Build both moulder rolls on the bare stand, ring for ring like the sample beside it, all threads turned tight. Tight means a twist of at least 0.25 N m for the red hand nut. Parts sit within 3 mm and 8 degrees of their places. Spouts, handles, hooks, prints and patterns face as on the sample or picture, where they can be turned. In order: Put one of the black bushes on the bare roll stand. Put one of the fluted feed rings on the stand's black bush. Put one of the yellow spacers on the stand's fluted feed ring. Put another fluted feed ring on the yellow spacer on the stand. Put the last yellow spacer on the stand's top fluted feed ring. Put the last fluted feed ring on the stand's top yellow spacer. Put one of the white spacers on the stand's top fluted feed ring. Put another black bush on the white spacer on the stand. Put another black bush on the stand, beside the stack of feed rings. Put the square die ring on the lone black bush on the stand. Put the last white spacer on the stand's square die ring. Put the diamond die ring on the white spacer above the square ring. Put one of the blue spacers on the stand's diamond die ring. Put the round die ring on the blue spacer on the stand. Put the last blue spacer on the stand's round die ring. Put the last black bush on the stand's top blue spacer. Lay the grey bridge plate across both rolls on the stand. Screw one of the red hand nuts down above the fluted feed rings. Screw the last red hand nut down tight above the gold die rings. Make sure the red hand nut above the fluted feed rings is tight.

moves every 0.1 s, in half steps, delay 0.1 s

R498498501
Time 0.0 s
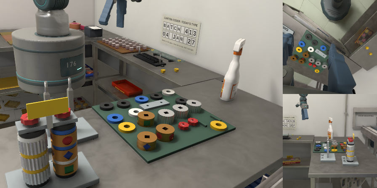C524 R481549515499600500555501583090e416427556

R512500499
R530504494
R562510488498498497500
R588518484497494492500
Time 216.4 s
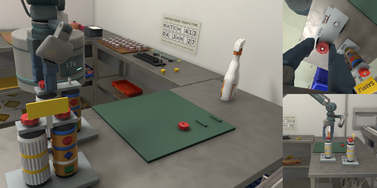C524 R441576413499600500592501460044e420462491

R502496525500374500500
R498496523500376500500
R493498522500376500500
R488496522500376500500
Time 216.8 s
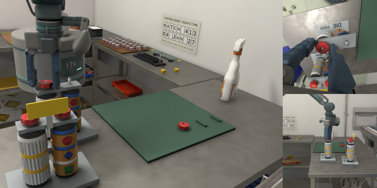C524 R442576416499600500594501534044e419459494

R484496519500374500500
R482496516502374501500
R480498511500374500500
R479496508500376500500
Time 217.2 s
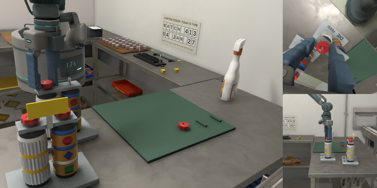C524 R438576420499600500523500597044e418457496

R478496501500376500500
R478496496500374502500
R479498494500374500500
R482498490500374500500
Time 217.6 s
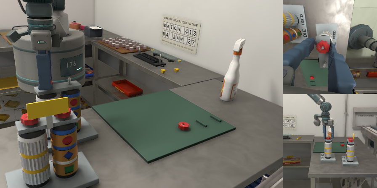C524 R434576419500600500450500586044e415457495

R488496489500392500500
R498496489498424501500
R503498494498458501500
hold
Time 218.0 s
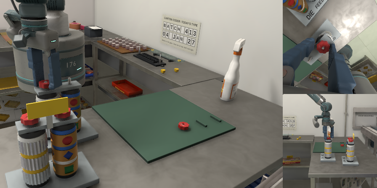C524 R433576416500600500407500538044e415458494

R501498502500496500478
hold
hold
hold
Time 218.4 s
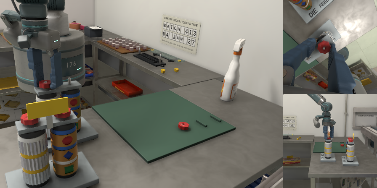C524 R433576416499600500406499534033e415458493

hold
hold
R501498504500518500500
R503498509500550500500
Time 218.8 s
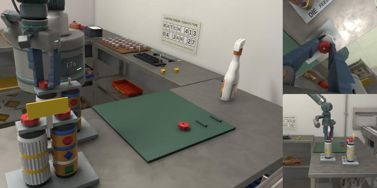C524 R433576416499600500407499537032e415458493

R507498512499584498500
R509498513500608500500
R514498512500622500500
R515498510498628499500
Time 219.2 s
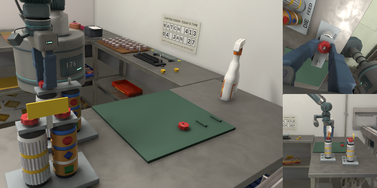C524 R435576418499600500452499588032e416458495

R517498507500628500500
R516498502500628500500
R516498499500630500500
R513498496500630500500
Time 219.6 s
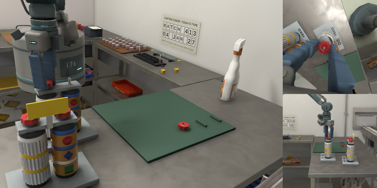C524 R439576418500600500538500592032e418458495

R512498493500628500500
R509498491500628500500
R505498488500628500500
R502498488500630500500
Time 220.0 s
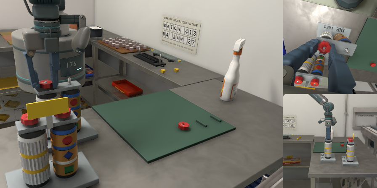C524 R441576415500600500596500528032e419460493

R497498489500630500500
R495498490500630500500
R490498491500628500500
R488498492500628500500
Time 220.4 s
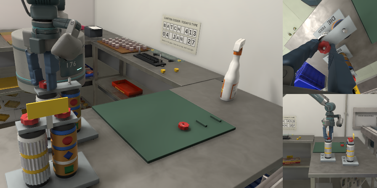C524 R440576412499600500582500443032e419462491

R487498495500630500500
R484498499500630500500
R483498502502630501500
R484498506502630501500
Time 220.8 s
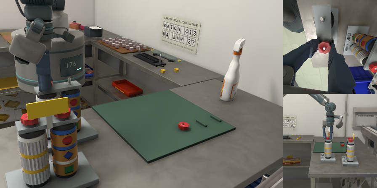C524 R437576410499600500507500400032e417462490

R485498509500630500500
R486498512500628500500
R488498513502618499500
R493498515502602499500
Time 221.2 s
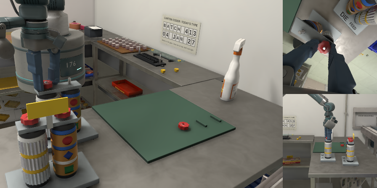C524 R434576412499600500428499431032e416461491

R495498511500574500500
R500498507501538498500
hold
R501498503
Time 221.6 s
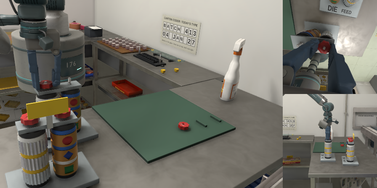C524 R433576413499600500409499459032e415461492

hold
R501498503501498498512
hold
hold
hold
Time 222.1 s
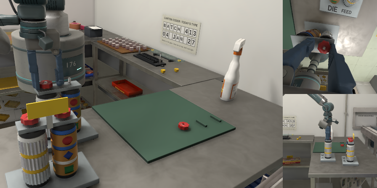C524 R433576413499600501409500458044e415461492

R501498503500498500500
R499498497498484499500
R498498495498464499500
R503498490500428500500
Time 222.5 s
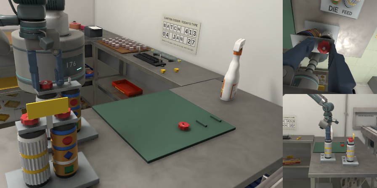C524 R433577412500600500414500448044e415461491

R509496489500396500500
R516496490500378500500
R519496495499374498500
R521498501500374500500
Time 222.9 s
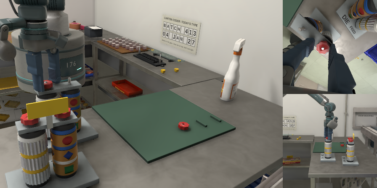C524 R436577410499600501486501401044e417463490

R521496503500376500500
R520496507500376500500
R518496512498374498500
R514498517499374497500
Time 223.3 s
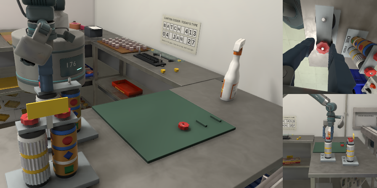C524 R440577410499600500558501419044e419463490

R513496519500376500500
R510496523500376500500
R507496524500374500500
R499498525500374500500
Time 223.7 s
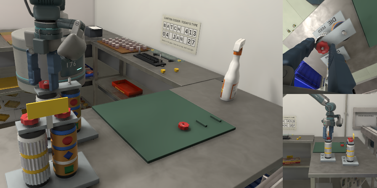C524 R442576414499600500600501492044e420461492

R496498524500374500500
R491498523500376500500
R487496518500376500500
R482496517500374500500
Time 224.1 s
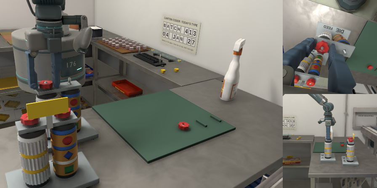C524 R440577418499600499571501571044e419458495

R480496514501374499500
R478496509500374500500
R478496504500376500500
R478498499500376502500
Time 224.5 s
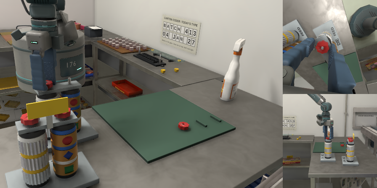C524 R436576420500600499491501600044e417456496

R478498496500374502500
R482498490500374500500
R486496487500380500500
R492496488500408500500
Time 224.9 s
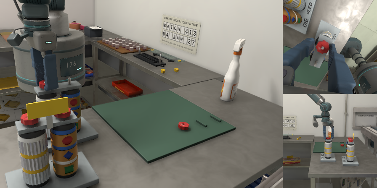C524 R433576417500600500414500550044e415458494

R500496493498440501500
R504498498498472501500
R503498501500490500478
hold
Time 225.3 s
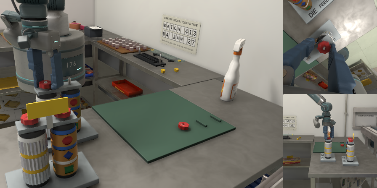C524 R433576416500600500406500533044e415458493

hold
hold
hold
hold
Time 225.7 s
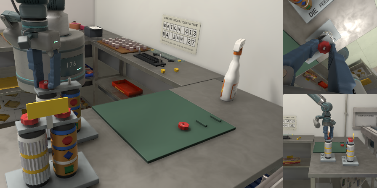C524 R433576416500600501406499533032e415459493

R501498502498506501500
R502500506498532501500
R503502509498564501500
R508502512498594501500
R512502512498614501500
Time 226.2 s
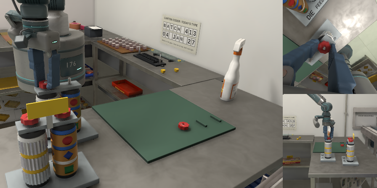C524 R434576417500600500425499566032e416458494

R515502511498624501500
R514502508499626502500
R515502505500626500500
R516502501500626500500
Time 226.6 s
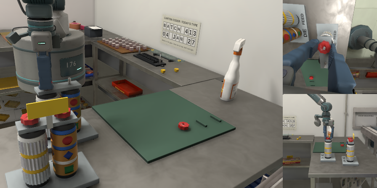C524 R437576419500600500490500599032e417458495

R514502498500626502500
R513502495500626500500
R510502493500626500500
R508502491500626500500
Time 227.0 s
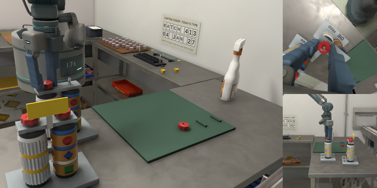C524 R440577417500600500569500572032e419459494

R505502488500626500500
R502502488500628500500
R497502487500628500500
R495502490500626500500
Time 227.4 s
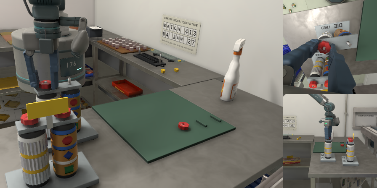C524 R441577414499600500600501496032e419461492

R493502491500612500500
R493502494500594500500
R495502499500566500500
R496502501500544500500
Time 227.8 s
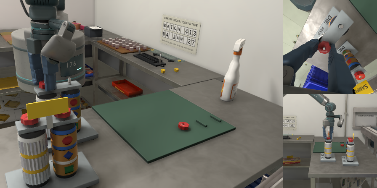C524 R440577412499600500575500434033e419463491

R497502503500526500500
R497502503500520500500
hold
hold
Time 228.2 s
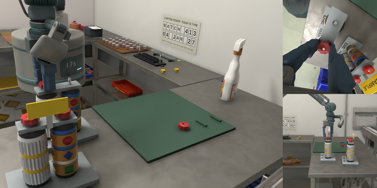C524 R440577411499600500566500425034e419463491

hold
R496502502500530500500
R494504500500552500500
R490504500500564500500
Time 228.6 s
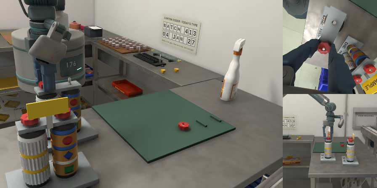C524 R439577411499600500555500416035e418463490

R490502501500562500500
R490502502502550501500
R494502504500534500500
R496502505500520500500
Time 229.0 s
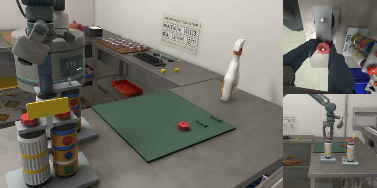C524 R438577410499600500528501404035e418463490

R496502505500514500500
hold
hold
hold
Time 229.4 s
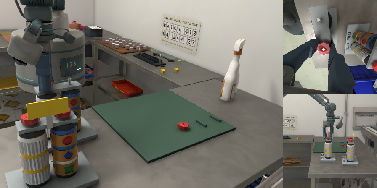C524 R438577410499600500521500402034e418463490

R499500504500502500510
hold
hold
hold
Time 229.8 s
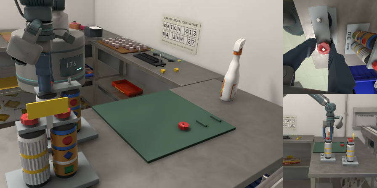C524 R438577410500600500521500402044e418463490

hold
R500496502
R508490502
R522478504
R544464513500498500500
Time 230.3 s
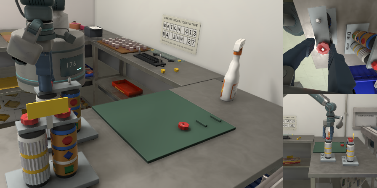C524 R440576410500600500520500402044e419463490

R567454520500492500500
R588456527500476500500
R602466532500452500500
R606482536500432500500
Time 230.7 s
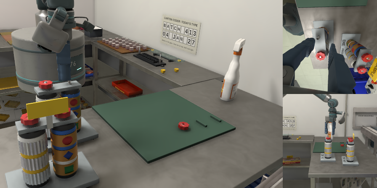C524 R459567415499600500542501409044e426461494

R606496537500424500500
R605506537500424500500
R606512539501424498500
R607518537500422497500
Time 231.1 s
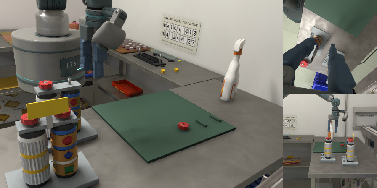C524 R480569422498600500583501444044e437464497

R605524537499422498500
R602530536499422498500
R601534536500422500500
R598540535500424498500
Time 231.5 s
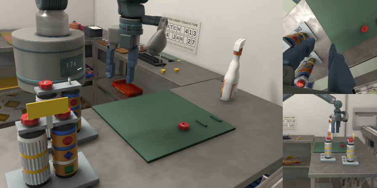C524 R498575428498600500599502488044e448471498

R599544535500424498500
R593550536500424498500
R592552534500422498500
R590558533501422498500
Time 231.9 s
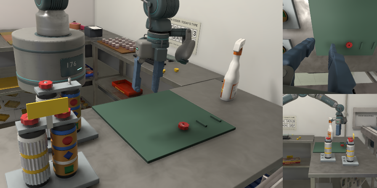C524 R518585434499600500591501541044e460483500

R589560531501422498500
R587564531500424500500
R585564532498424499500
R575560529499438499500
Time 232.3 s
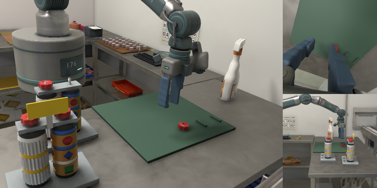C524 R536598440498600500557501582044e471501501

R560550524499460498500
R540538515499480498500
R522526509
R507512506
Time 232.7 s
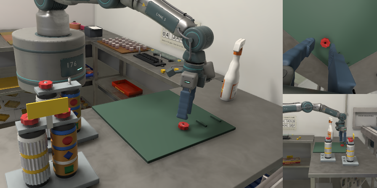C524 R546607443499600499540501592044e476517503

R500502504
hold
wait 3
R493498503
hold
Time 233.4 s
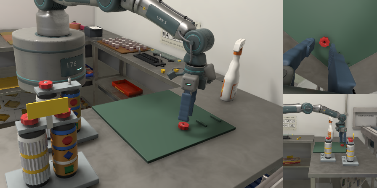C524 R546608443499600499540501591044e476518503

hold
hold
R497496503
hold
R497506503
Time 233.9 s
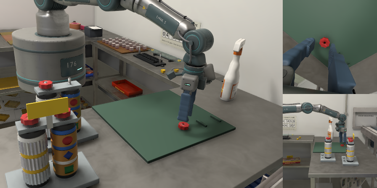C524 R546608443499600499540501591044e476517503

R497526503
R497538503502500499500
R495534504
R495524504
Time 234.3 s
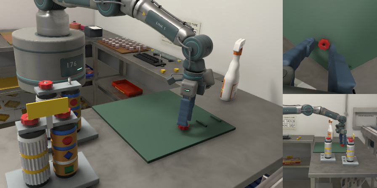C524 R546614443499600500540500591044e476524502

R495518504
R497516503
R497508503
R495502504
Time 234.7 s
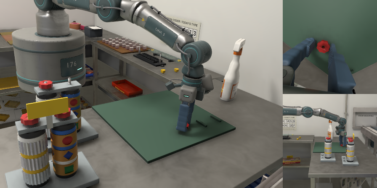C524 R546618443499600500540500591044e476528502

R495496504
hold
hold
R495496504500500500478
hold
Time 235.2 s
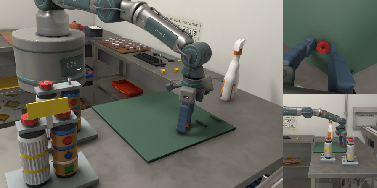C524 R546618443499600500540500591044e476528502

hold
hold
hold
hold
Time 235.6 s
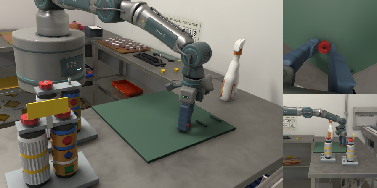C524 R546618443499600500540500591032e476528502

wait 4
R494498507
hold
hold
hold
R495478504
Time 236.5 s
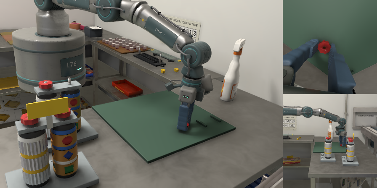C524 R546618443499600500540500591032e476527502

R491456504
R474430501497496499500
R452422500500488500500
R424424496500470500500
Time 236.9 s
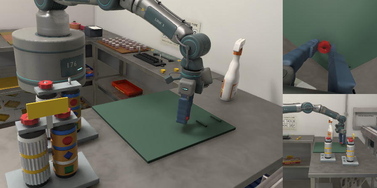C524 R542607443500600499537501593032e474509502

R404440491501452502500
R393450489501440502500
R393454489500438502500
R394454490500438502500
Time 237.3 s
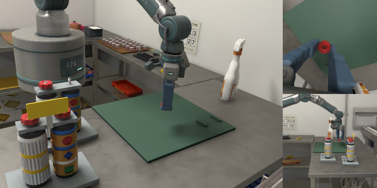C524 R522597440500600499500501600032e463486501

R394452490500438502500
R392452491500438502500
R393452491502438502500
R394454490501436503500
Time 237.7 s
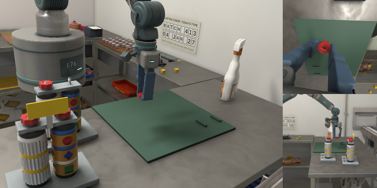C524 R501588438500600499458501591032e451470501

R395454489501436503500
R396452491500436500500
R396452491500438500500
R395454491499438501500
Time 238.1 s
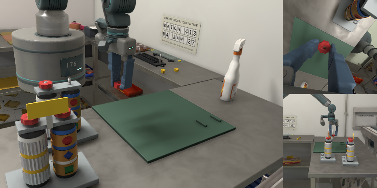C524 R480579436501600500423501564032e438459503

R393456490500438503500
R394456491499438503500
R396458491501440502500
R411468492501456502500
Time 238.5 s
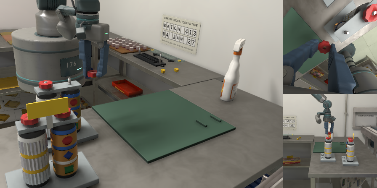C524 R458571434500600500404500526032e426451505

R430480494501474502500
R455492497498488502500
R474498500
R490500501
